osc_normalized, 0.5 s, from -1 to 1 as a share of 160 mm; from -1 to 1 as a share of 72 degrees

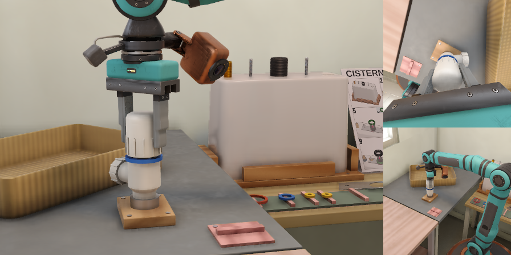R 540 -77 131, 0 0 -100, 66 -75 0, 56. Camera 662 829 326, -21 -96 -19, -98 21 0

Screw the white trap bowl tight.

[0.000, 0.000, 0.000, 0.000, 0.000, 0.049, 0.05]
